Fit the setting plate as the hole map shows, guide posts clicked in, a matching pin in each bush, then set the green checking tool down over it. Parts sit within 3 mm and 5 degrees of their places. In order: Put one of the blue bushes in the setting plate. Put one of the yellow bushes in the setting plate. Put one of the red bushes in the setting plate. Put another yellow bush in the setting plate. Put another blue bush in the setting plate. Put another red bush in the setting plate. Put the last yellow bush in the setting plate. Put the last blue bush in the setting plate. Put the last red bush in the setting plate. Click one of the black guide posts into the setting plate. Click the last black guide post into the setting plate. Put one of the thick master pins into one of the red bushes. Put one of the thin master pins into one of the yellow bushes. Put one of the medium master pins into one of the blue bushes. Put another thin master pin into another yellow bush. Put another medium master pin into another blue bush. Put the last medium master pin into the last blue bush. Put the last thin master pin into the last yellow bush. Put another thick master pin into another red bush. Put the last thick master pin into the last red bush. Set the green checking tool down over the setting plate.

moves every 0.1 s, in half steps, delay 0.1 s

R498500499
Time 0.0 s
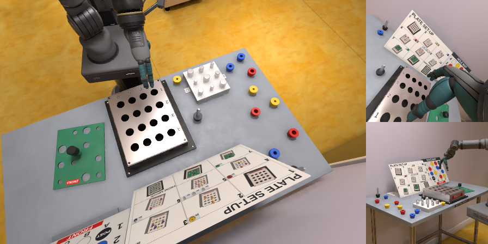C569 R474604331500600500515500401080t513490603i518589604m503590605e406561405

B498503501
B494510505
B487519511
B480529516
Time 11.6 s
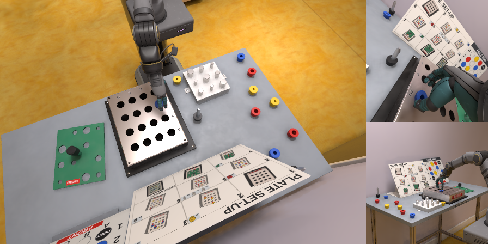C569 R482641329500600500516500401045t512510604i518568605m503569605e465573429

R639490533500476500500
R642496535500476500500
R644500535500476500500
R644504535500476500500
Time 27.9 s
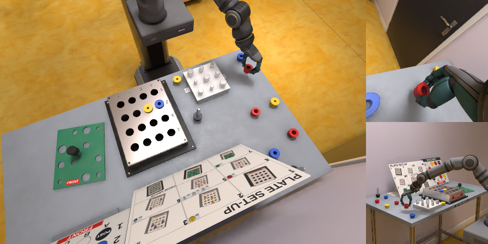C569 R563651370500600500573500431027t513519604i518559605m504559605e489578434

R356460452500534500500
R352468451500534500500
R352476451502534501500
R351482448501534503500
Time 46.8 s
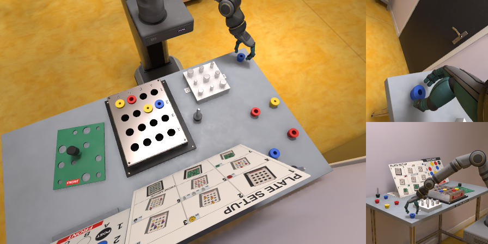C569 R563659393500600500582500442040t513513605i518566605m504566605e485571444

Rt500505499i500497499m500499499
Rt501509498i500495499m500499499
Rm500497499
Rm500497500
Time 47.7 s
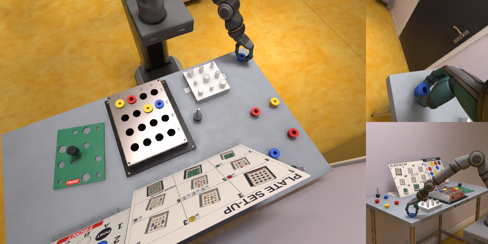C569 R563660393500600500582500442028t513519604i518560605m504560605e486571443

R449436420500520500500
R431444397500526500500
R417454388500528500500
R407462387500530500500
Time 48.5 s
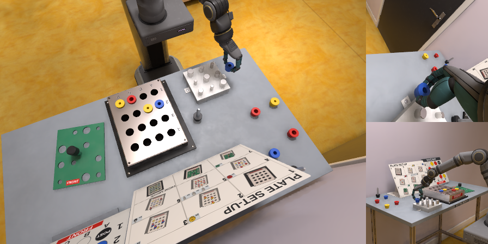C569 R542645367500600500565500424028t512519604i517560605m504560605e477569440

R378486411500534500500
R376488417500534500500
R372488422500534500500
R369488425500534500500
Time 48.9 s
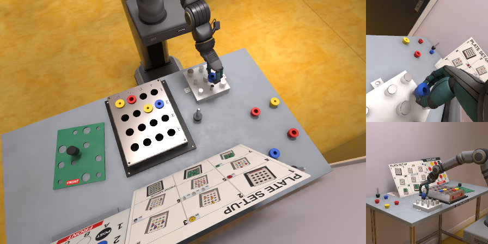C569 R524643352500600500550500413028t512519604i517560605m504560605e473569438

R366488428500534500500
R365490432499532502500
R363490436499532502500
R365490438500532500500
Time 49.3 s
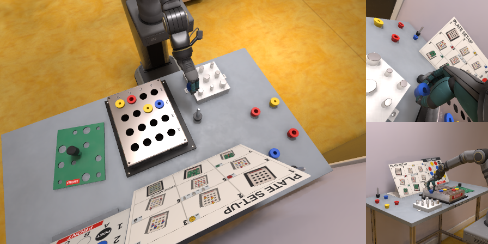C569 R503641341500600500533500406028t512519604i517560605m504560605e469569435

R362488439500534500500
R362488439500534500500
R362488439500534500500
R362488439498534499500
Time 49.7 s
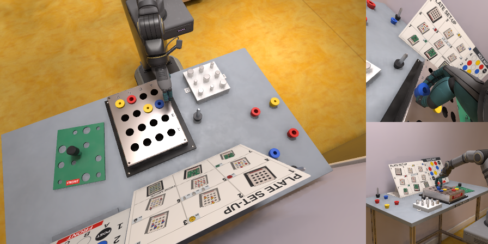C569 R482640332500600500516500401028t512519604i517560605m504560605e465571431

R365490438497534501500
R366490439499532502500
R378494443499530502500
R395500448500526500500
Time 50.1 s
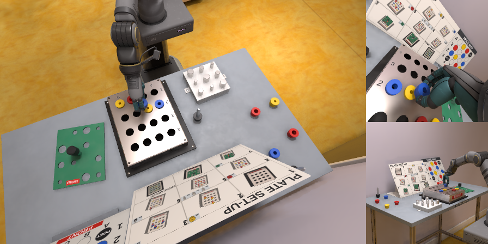C569 R458638321500600500496500400028t512519604i517560605m504560605e460577423

R420508461498520499500
R447518474
R471518486499508502500
R487514494
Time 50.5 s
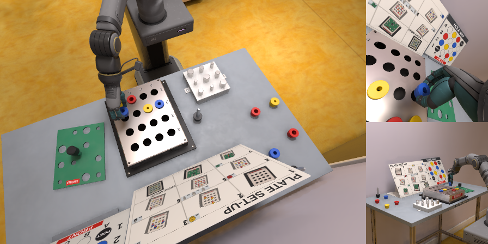C569 R445639315501600500485500401028t512519604i517560605m504560605e457582418

hold
hold
hold
hold
hold
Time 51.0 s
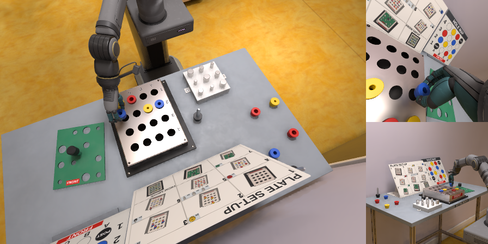C569 R444641315500600500484500401028t512519604i517560605m504560605e458582417

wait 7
R502510501
R504520501
R506526502
R504526501
R502522501
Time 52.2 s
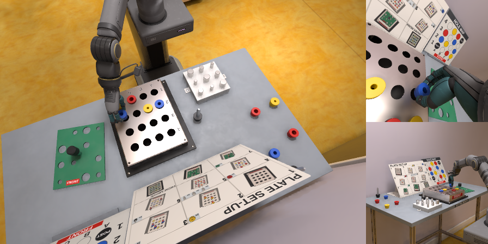C569 R445643315500600500484500401028t512519604i517560605m504560605e458583417

R500518500
R500514500
hold
hold
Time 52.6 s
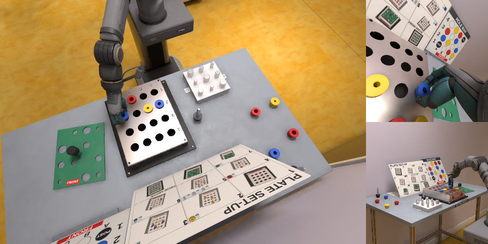C569 R445646315500600500484500401028t512519604i517560605m504560605e458583417

hold
hold
R500504500
R500508500t501507499i500494499
R500510500t500502500i500498500m500499500
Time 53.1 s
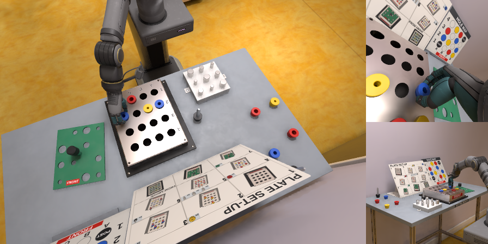C569 R445647315500600500484500401028t512519604i517560605m504560605e458583417

R500508500t500499500i500501500m500501500
Rt500499500i500502500m500502500
Rt500499500i500502500m500502500
Rt500498500i500502500m500503500
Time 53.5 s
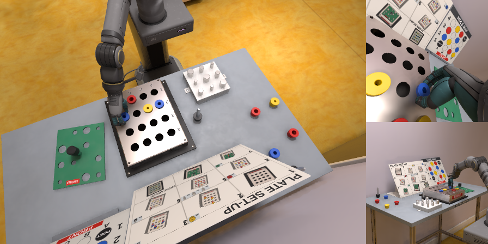C569 R445648315500600500484500401031t512517605i518562606m504561605e458584417

Rt500495500i500505500m500506500
Rt500494500i500506500
Ri500504500
hold
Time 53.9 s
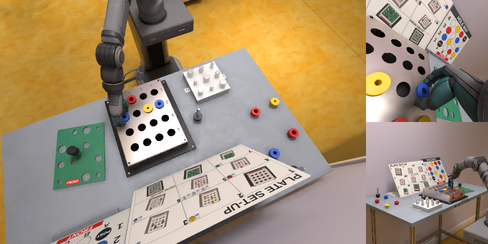C569 R445648315500600500484500401041t512512605i518567606m504567605e458584417

R500498500
R500484500
R503468503500498500500t500499500i500501500m500501500
R523450518500492500500
R548442539500484500500m500501500
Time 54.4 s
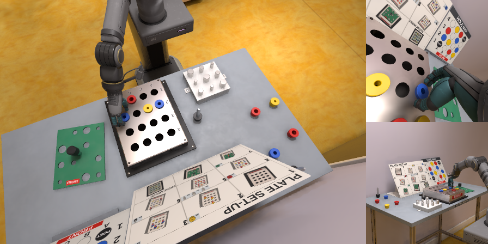C569 R445647315500600500484500401044t512511605i518567606m504568605e458583417

R575450561500476500500
R592464577500472500500
R603478585501470498500
R604486585501468498500
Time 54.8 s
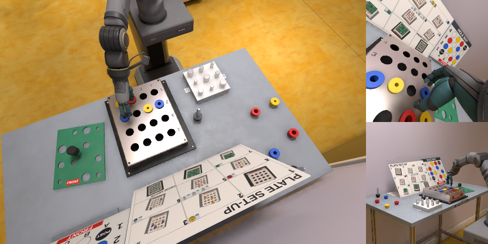C569 R455639322500600500494500400045t512510605i518568606m504568605e460575425

R594490578501472498500
R578496564502476501500
R558502547502482501500
R538508532502488501500
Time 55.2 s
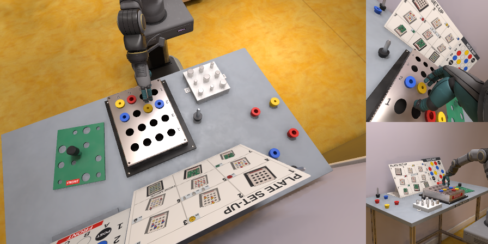C569 R471637336500600499511499401045t512510605i518568606m504568605e462568437

R522508518
hold
hold
hold
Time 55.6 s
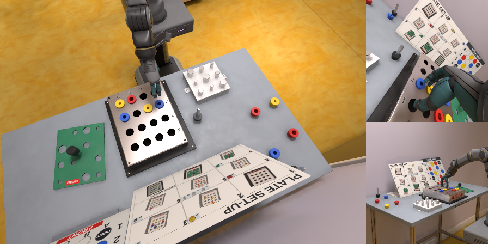C569 R475638339500600500515500401045t512510605i518568606m504568605e462567438

hold
B502501500
B508506500
B517513500
B527521500
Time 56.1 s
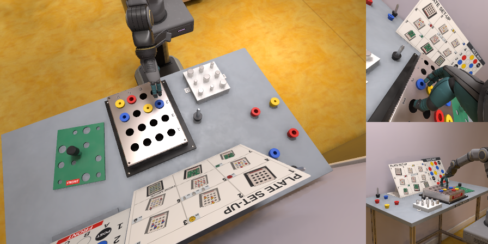C569 R476638338500600500515500401045t512510605i518568606m504568605e463567438

B537527500
B544532501
B550537501
B554540500
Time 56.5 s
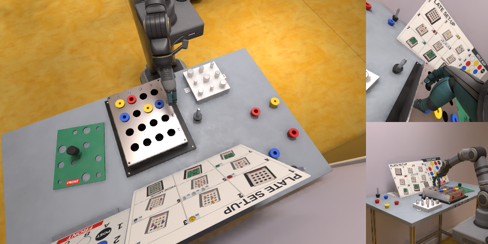C569 R491638329500600500515500401045t512510605i518568606m504568605e478567429

B556541500
B555541500
B553540501
B550537500
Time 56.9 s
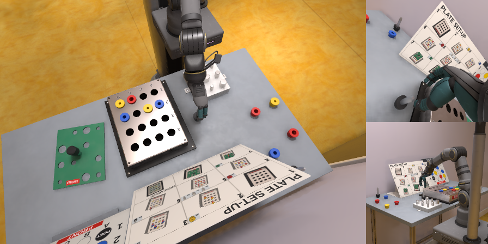C569 R515638315500600500515500401045t512510605i518568606m504568605e502567415

B544532500
B537526500
B528520501
B518513500
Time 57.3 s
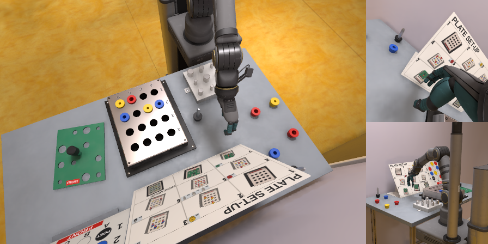C569 R537638302500600500515500401045t512510605i518568606m504568605e525567402

hold
hold
hold
R518506516500494500500 B500500500
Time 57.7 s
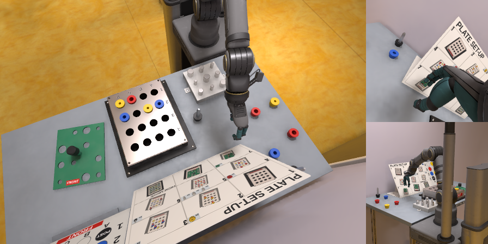C569 R540638301500600500515500401045t512510605i518568606m504568605e527567400

R540514532500488500500
R567524558500478500500
R586534577500472500500
R601538588500468500500
